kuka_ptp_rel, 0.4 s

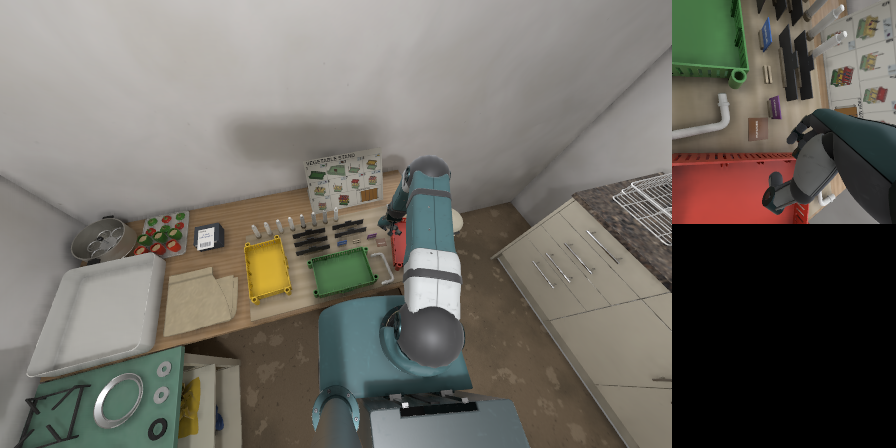R joints 13 76 87 2 -63, 556 -136 112, -17 -51 -84, 66 58 -48, 32, tips 16 15 108, 16 79 108, 6 43 74. Torso joints 962. Base. Head -4 58. Camera 9 169 1080, 53 -3 -84, -6 -100 0

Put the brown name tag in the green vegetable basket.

PTP_REL {A1 0.03, A2 0.37, A3 1.82, A4 -5.73, A5 8.18}
GRIP(31.2)
